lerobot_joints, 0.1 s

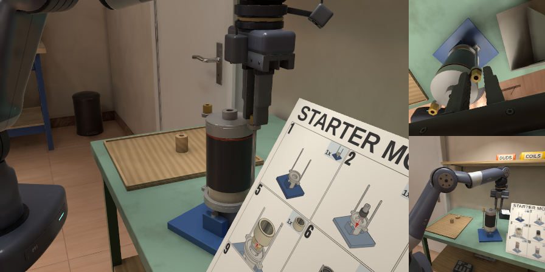R joints 11 41 37 0 102 143, 602 -107 225, -1 0 -100, 44 -90 0, 21. Torso joints 423. Camera 577 -656 394, -9 93 -35, 100 9 -1
{"j1.pos": 11.2, "j2.pos": 41.2, "j3.pos": 37.4, "j4.pos": 0.0, "j5.pos": 101.7, "j6.pos": 142.8, "grip.pos": 19, "t1.pos": 422.9}

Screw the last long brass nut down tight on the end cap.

{"j1.pos": 11.1, "j2.pos": 41.3, "j3.pos": 37.3, "j4.pos": -0.2, "j5.pos": 101.8, "j6.pos": 114.0, "grip.pos": 19, "t1.pos": 422.9}
